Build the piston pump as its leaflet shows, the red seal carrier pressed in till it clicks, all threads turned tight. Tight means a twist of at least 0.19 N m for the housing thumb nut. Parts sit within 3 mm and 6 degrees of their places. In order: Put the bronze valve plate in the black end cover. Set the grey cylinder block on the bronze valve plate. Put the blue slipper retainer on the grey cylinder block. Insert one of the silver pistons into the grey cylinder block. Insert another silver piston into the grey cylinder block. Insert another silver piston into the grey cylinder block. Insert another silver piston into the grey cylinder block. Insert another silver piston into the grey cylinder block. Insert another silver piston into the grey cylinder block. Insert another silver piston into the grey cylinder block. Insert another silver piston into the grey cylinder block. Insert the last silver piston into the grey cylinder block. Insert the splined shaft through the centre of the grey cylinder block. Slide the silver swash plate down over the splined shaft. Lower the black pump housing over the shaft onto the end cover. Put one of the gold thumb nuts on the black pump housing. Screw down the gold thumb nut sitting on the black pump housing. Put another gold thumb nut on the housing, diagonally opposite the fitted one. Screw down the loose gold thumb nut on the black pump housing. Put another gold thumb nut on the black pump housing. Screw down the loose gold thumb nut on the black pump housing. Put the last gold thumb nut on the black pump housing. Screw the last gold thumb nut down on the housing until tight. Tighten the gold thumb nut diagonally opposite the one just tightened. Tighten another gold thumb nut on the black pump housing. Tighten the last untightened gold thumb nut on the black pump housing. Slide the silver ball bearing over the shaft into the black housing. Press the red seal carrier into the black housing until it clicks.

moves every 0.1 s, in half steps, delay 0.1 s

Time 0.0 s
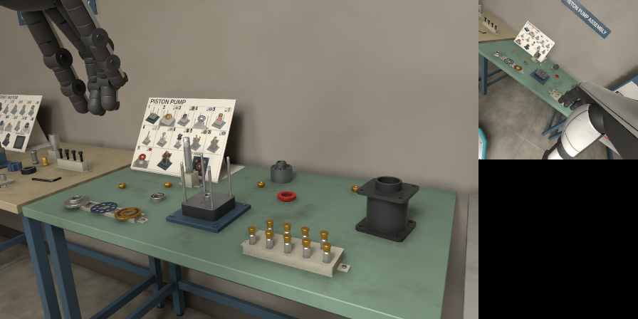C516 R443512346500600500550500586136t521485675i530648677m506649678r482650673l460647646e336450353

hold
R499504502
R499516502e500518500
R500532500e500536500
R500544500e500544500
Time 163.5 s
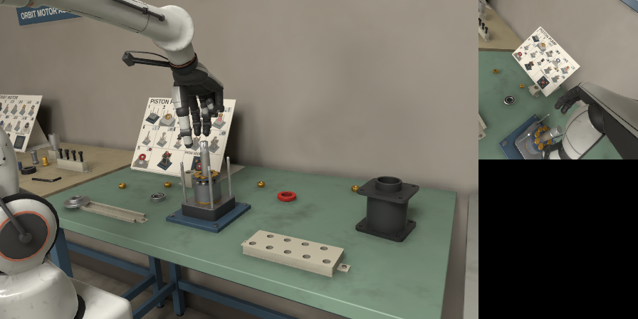C516 R466551490503600502522497598090t521511677i534622678m509622678r486557594l470556584e401472373

R405516523499512502500
R401522525500514500500
R401526525502514501500
R402530524501514503500
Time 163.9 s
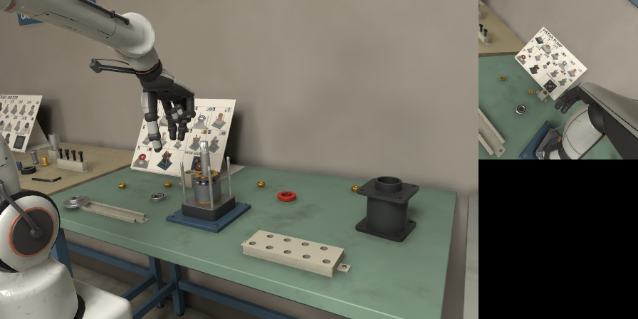C516 R445556495503600501532498595090t521511677i534622678m509622678r486557594l470556584e402473366

R401530523501516503500
R401530525501516503500
R400530524501516503500
R405530523501514503500
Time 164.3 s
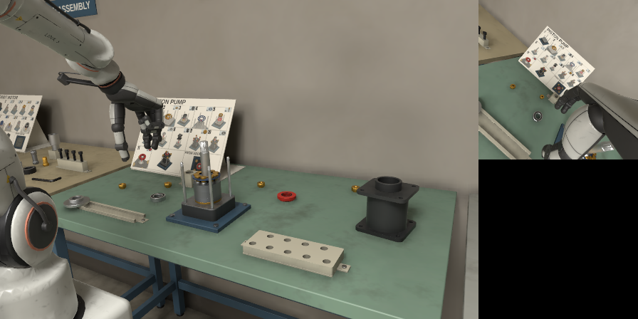C516 R423562501503600501543498590090t521511677i534622678m509622678r486557594l470556584e407472368

R402532524501514503500
R402532524500516504500
R404534525500516504500
R407536524501514503500
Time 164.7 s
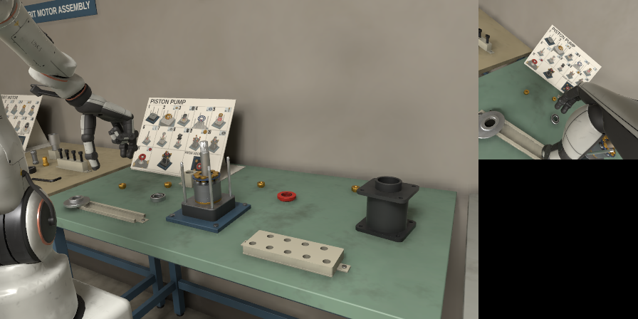C516 R402569507502600501554498584090t521511677i534622678m509622678r486557594l470556584e408471380

R408538522499514502500
R408542522501514503500
R410548523501514503500
R422552519501512503500
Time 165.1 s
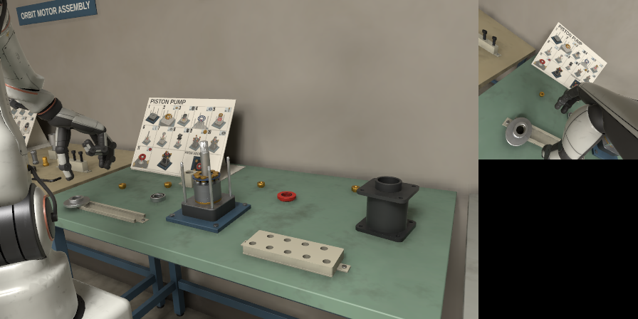C516 R381579512502600501563497578090t521511677i534622678m509622678r486557594l470556584e401473396

R434556514498508503500
R454552510
R476546505501500503500
R493532500
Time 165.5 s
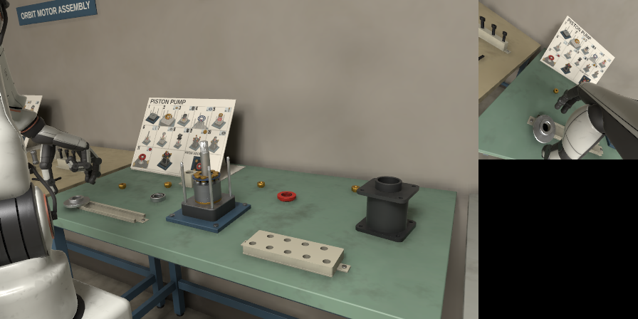C516 R370590515502600500566499575090t521511677i534622678m509622678r486557594l470556584e394476407

R501516498
hold
hold
R501498498
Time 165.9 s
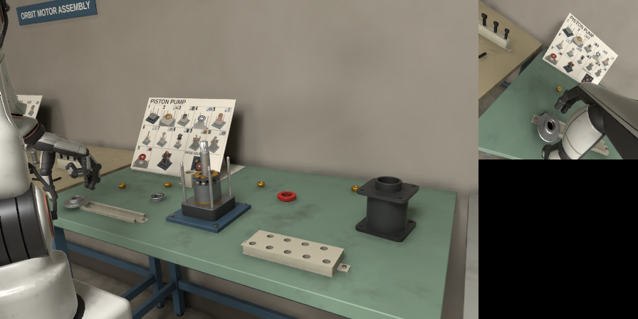C516 R370593515501600501566499575090t521511677i534622678m509622678r486557594l470556584e393476408

hold
hold
R502500501
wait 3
R502514501
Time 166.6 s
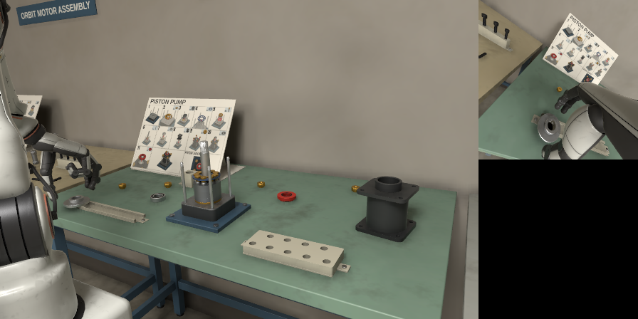C516 R370593515501600501566499575090t521511677i534622678m509622678r486557594l470556584e393476408

R501528503
R502534504
R503528502
R502522501
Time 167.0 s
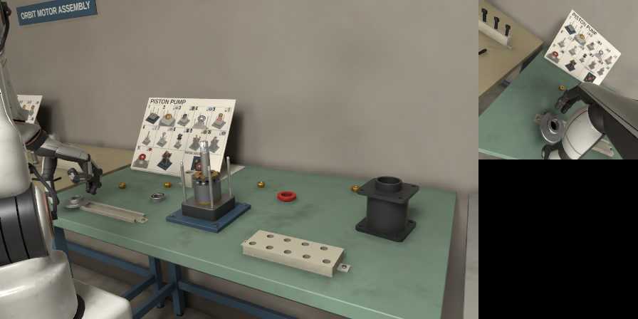C516 R370599516501600501566499575090t521511677i534622678m509622678r486557594l470556584e392478412

R500516500
hold
R501502498
hold
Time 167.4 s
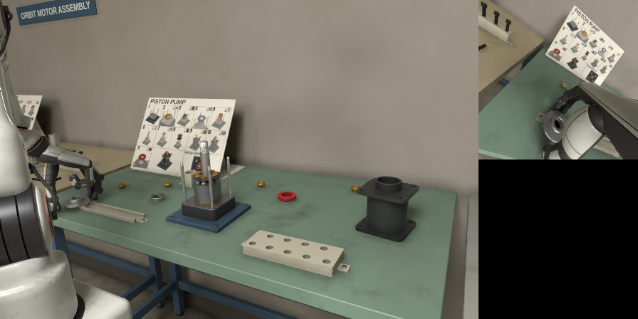C516 R370602517501600501566499575090t521511677i534622678m509622678r486557594l470556584e391479413

hold
Rt500505500i500496500m500495500
hold
Ri500496500m500495500
Rt500504500i500496500m500495500
Rt500504500i500495500m500495500
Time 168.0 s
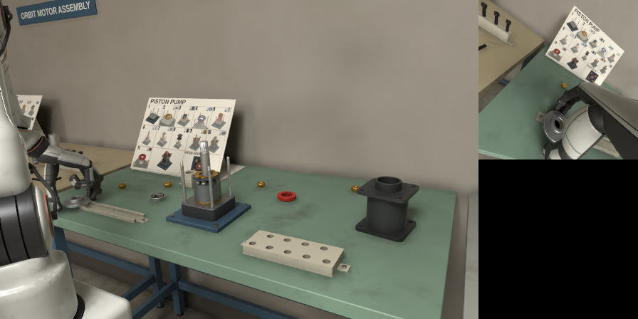C516 R370602517501600501566499575080t521515677i534618678m509617678r486557594l470556584e391479413

Rt500504500i500495500m500495500
Rt500504500i500495500m500500499
Rt500504500i500494500m500501500
Rt500499500i500499500m500499500
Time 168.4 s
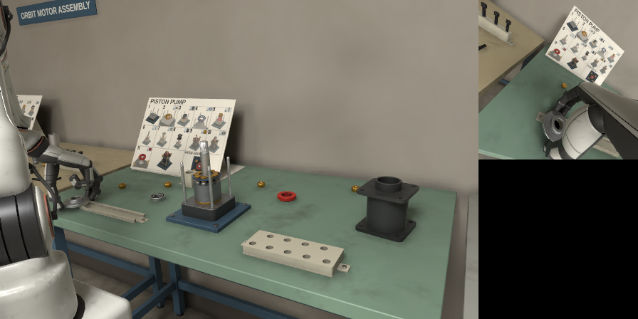C516 R370602517501600501566499575072t521520677i534611678m509614678r486557594l470556584e391479413

Rt500505500i499497500m500496500r500500499l500500499
Rt501511499i499495499m500493499r500500496l500500496
Rt501515498i499492499m500492498l501500496
R501492498r500500496l501501496
R503480499t501515498i499491499m500491498r500500496l501501496
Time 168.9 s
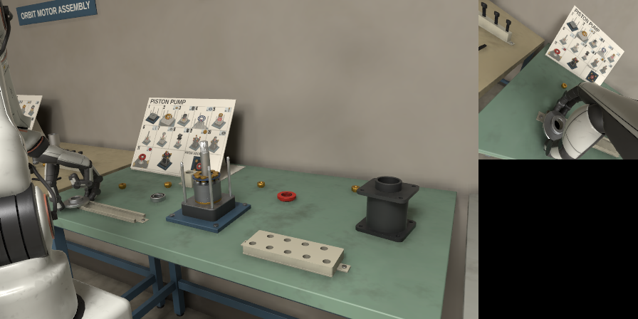C516 R370602517501600501566499575069t522521677i534611678m509612678r486557590l470556580e391479413

R505464499r500500496
R509454496r500501496l500501497
R521444492r500501496l500501497
R537436489
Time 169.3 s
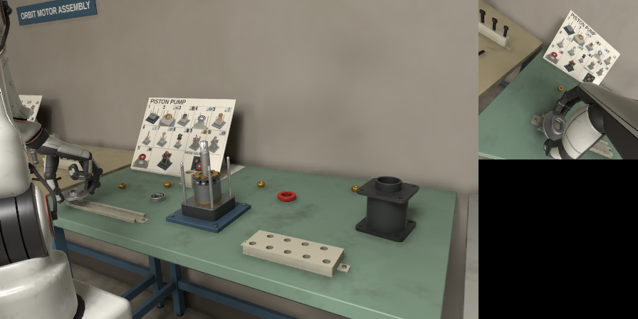C516 R373593516501600501566499575068t522521677i534610678m509611678r486558585l470557576e394476408

R556430484t500516498m500492499r499501496l500501497
R572430480
R581436476
R587444475r500502498l500501499
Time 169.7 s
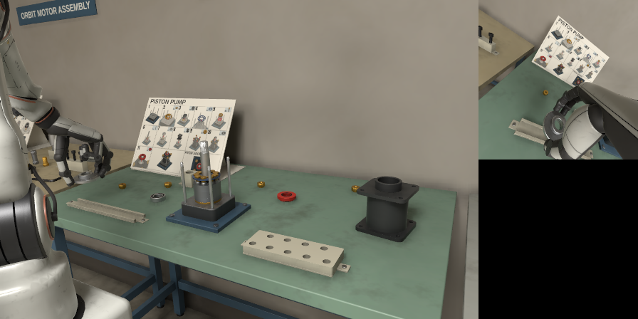C516 R387579512500600501566499575068t521521677i534610678m509612678r486559581l469559573e403472395

R592448473
R592452473
R592454473
R592458473
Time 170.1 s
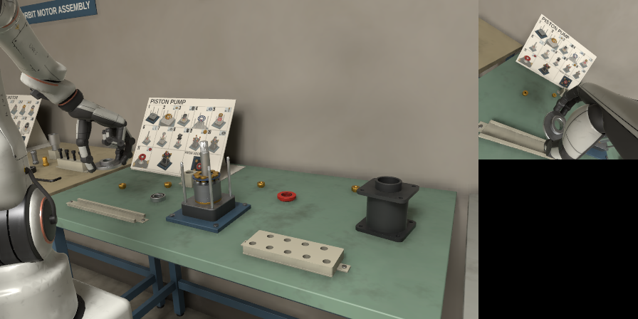C516 R407569506500600501566499575068t521521677i534610678m509612678r486560580l469559573e408471381

R596460471
R597462474
R598462472
R598462472
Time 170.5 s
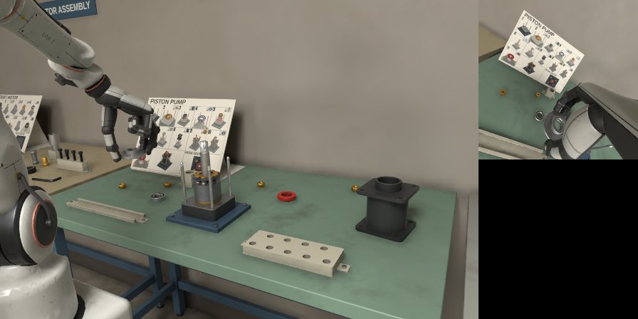C516 R428561500500600501566500575068t521521677i534610678m509612678r486560580l469559573e407472371

R598462472
R598462472
R595464473
R598464472
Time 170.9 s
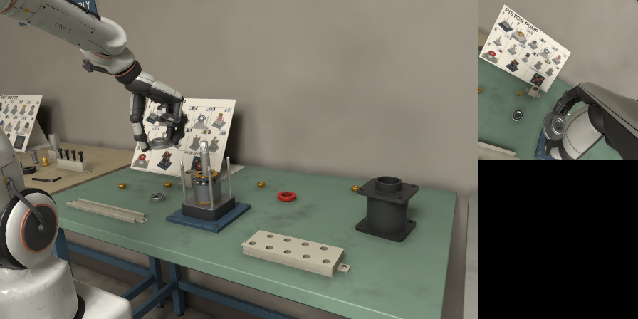C516 R449554494500600501566500575068t521521677i534610678m509612678r486560580l469559572e404472367

R592468473
R580472478502502497500
R569478481
R554488483
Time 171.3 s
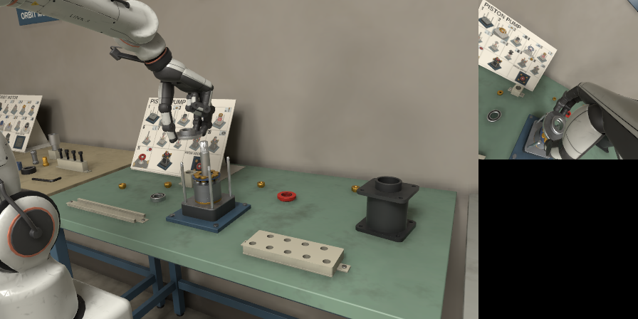C516 R467548489500600501566499575068t521521677i534610678m509612678r486560580l469559572e401472369

R539500488
R526510492
R514512496
hold
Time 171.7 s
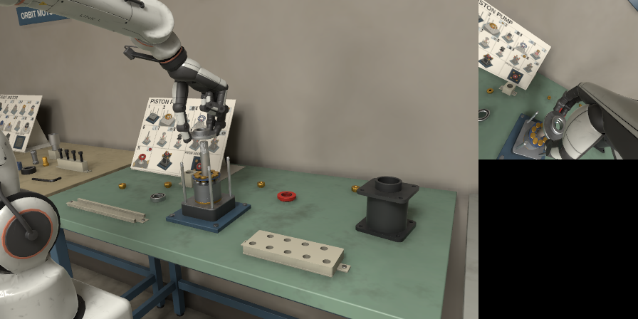C516 R474550487501600501566499575068t521521677i534610678m509612678r486560580l469559572e401472371

R499500497
hold
hold
hold
R501500505498500496500
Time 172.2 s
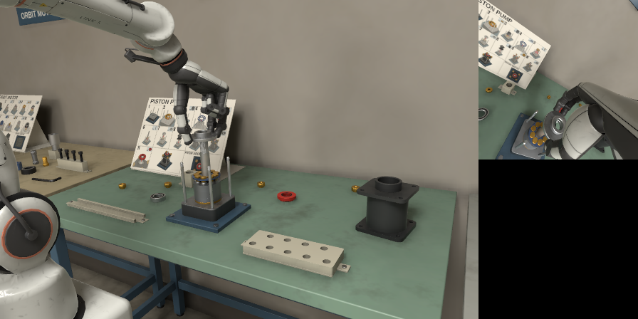C516 R474550487501600501566498575068t521521677i534610678m509612678r486560580l469559572e401472371

R500502512
R499506509498500496500
R500510500
R499514497
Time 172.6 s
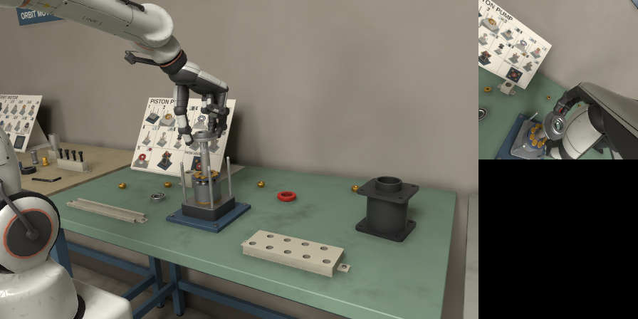C516 R474551489504600499566498575068t521521677i534610678m509612678r486560580l469559572e402472373

R499516497
R501518498
R501522498
R501522498
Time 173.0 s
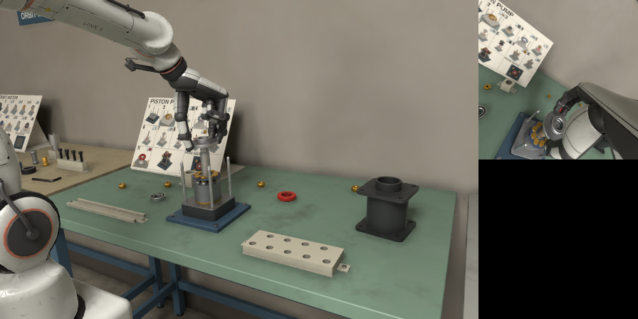C516 R474556489504600499566498575068t521521677i534610678m509612678r486560580l469559572e403472373

R500520500
R498516499
R499516497
R501520498t502515498r499501499
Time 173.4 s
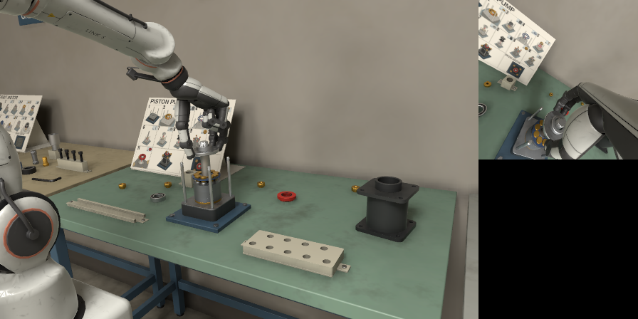C516 R474561489504600499566498575068t521521677i534610678m509612678r486560580l469559572e403472374

R501526498
R501532498
R499536497
R499532497
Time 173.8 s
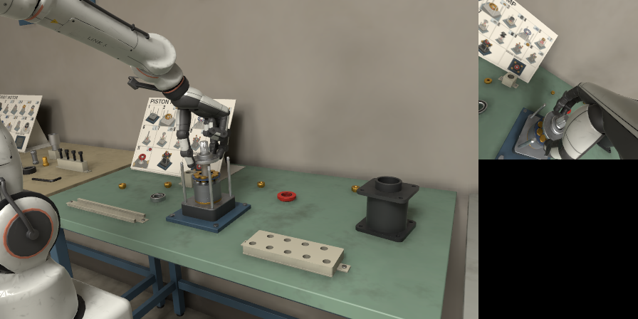C516 R474568489504600499566498575068t522521676i534610678m509611678r485561579l469559572e405471376

R498524499
R500518500
R501514498
R501510498
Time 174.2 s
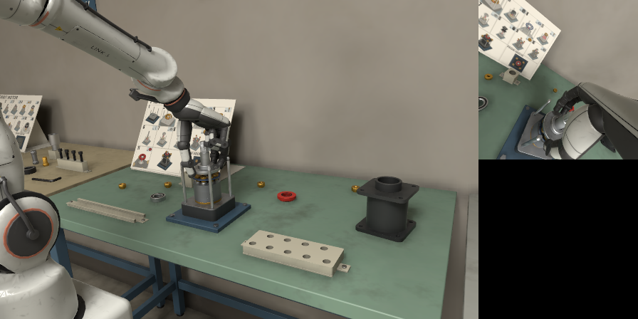C516 R474574489504600499566498575068t522521676i534610678m509611678r485561579l469559572e406471378

R501506498
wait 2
R499502497t500508500i500496500m500496499
Rt500499500i500499500m500499500
Ri500501500m500501500
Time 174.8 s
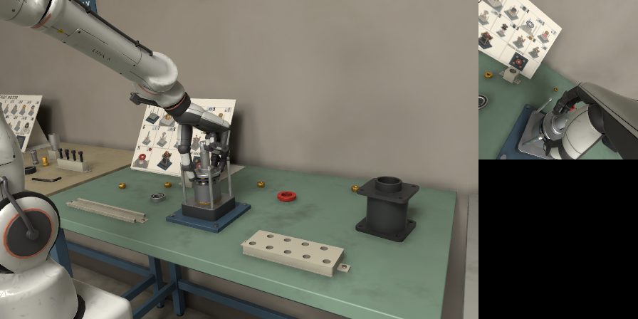C516 R474575489504600499566498575070t522520677i534611678m509612678r485561579l469559572e406471379

Rt500498500i500502500m500502500
Rt500498500i500502500m500502500
Rt500497500i500503500m500503500
R500498500t500494500i500508500m500507500r500500504l501497503
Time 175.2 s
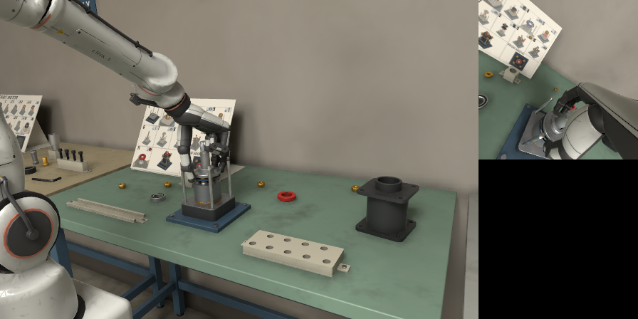C516 R474575488504600499566498575075t522518677i534613678m509614678r485561579l469559572e406471379

Ri500507500r500499506l500498504
Rt499497500r501495507l501497508
Rr500497508l501500505
R501490498r500501505l501500503
